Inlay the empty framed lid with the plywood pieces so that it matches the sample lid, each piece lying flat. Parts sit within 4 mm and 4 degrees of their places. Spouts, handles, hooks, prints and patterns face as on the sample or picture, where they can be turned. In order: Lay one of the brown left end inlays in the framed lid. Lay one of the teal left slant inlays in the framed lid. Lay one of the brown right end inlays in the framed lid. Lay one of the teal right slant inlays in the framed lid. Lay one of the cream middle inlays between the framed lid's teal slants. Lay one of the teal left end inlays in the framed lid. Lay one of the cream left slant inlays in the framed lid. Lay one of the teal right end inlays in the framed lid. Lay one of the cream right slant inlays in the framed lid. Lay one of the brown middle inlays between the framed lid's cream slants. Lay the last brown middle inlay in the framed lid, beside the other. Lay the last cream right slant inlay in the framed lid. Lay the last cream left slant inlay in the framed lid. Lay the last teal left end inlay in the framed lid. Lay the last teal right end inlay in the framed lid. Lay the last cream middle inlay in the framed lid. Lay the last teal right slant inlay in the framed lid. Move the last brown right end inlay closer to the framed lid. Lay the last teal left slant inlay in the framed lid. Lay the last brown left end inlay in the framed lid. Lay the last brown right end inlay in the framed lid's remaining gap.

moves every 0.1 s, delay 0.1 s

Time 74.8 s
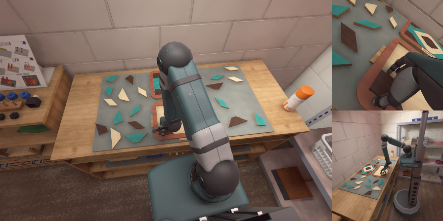C557 R492716351485597483488515598044t516507625i515589625m506544573e505573338 E487557

R500500495i500499500
Ri500498500
R500500499
Ri500498500
Ri500499500
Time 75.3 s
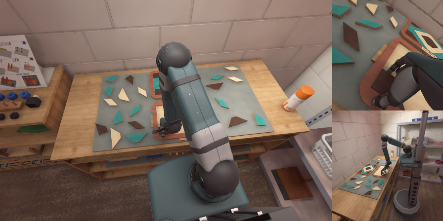C557 R492716349485597482488516598043t516507625i515588625m506544574e504573338 E487557

Rt499504500i500495500
R500500502t499508500i500495500
R500497503t500503500i500495500
R500488502t500502500i500501500
R502479502500502500500t500502500i500503500
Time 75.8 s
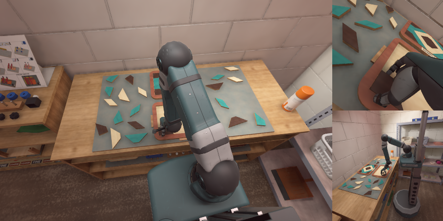C557 R492715350485597483488516598036t515512625i515583625m506544574e504573338 E487557

R513477507501507502500
R526480512502512503500
R535487517502516503500i500496500
R538492518502517503500t501504499i501491500m500500498
R539494519503518504500t500501500i500495500m500500501
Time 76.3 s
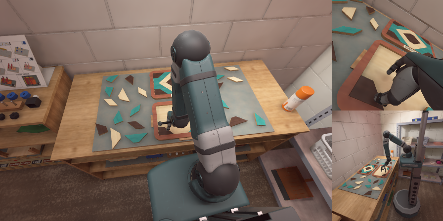C557 R503705356478597489507513599034t515514625i515584625m506544574e514563335 E487557

R541495519503518504500t500499500i500499500m500500501
R543497519503518503500t500503500i500497500m500500501
R543498520504518503500t500499500i500499500
R544498520504518503500t500503500i500495500
R545498520504517503500t500499500i500499500
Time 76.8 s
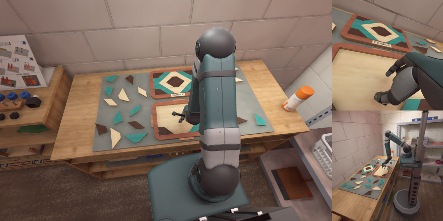C557 R524703367469595504539509592029t515517624i515578625m506544574e531563338 E487557

R547499521504517503500t500499500
R548500522505517503500i500501500
R549500522505517503500
R549500522506517503500
R550501522506516503500
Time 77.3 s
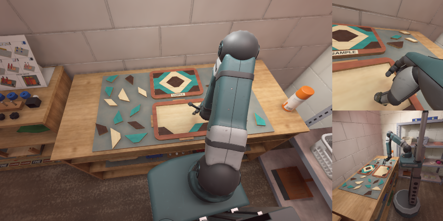C557 R549702379467592522566505575030t515516625i515578625m506544574e547566338 E487557

R549502522506515503500
R549503522506514503500
R549504522506514502500
R549505522506513502500
R548506522506512502500
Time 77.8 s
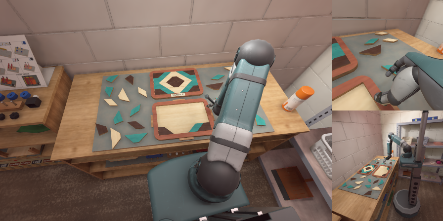C557 R575704393470587540583503555030t515516625i515578625m506544574e561572338 E487557

R548508521506512502500
R545512520506511502500
R532518514504507501500
R517522507502504501500
R507515502
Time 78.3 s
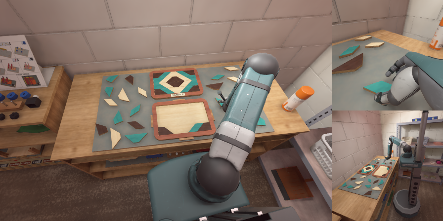C557 R596712404475581553592502539030t515516625i515578625m506544574e572586340 E487557

R503505499
hold
hold
R500508499
R501515499
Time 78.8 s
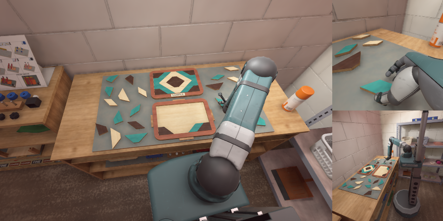C557 R597714404476581553592502539030t515516625i515578625m506544574e573587340 E487557

R501515500
R500512499
R500506499
hold
R500501500500500500500
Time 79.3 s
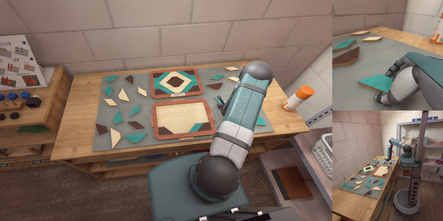C557 R597719403476581554592502539030t515516625i516578625m506544574e574593342 E487557

hold
Rt500505500i499495500
hold
Rt500505500
Rt500505500i500494500
Rt500503499i500495499
Rt500507499i500491499m500500498
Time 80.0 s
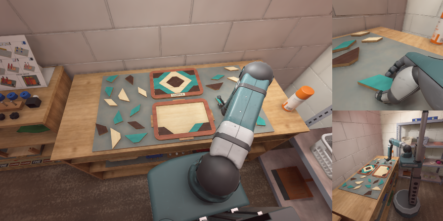C557 R598719403476581554592501539024t515520625i515576626m506544574e574593342 E487557

Rt501510498i501487498m500500497
Ri501488498m500500497
R498500499t501509498m500500497
R498491500i501488497m500500497
R498479500m500500497
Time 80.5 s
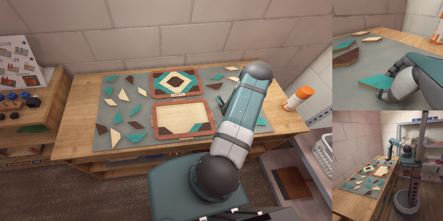C557 R597719403476581554592502539019t515523624i515573625m506544570e574592341 E487557

R492469496t500506499i500492499m500500497
R484467490500499501500t500505500i500496500m500500497
R471475483499498502500
R459486477499497503500t500507499i501494499m500501498
R453492474499496503500t500506499
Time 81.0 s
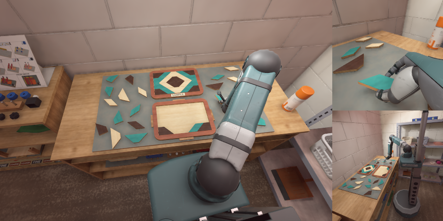C557 R590705399474581553591503540020t515522625i515572626m506544566e569579338 E487557

R452495473499495503500
R452496473499495504500t501505499i501495499
R452498474499495504500m500500501
R452499474499494503500
R452500474499493503500t500507499i500493499
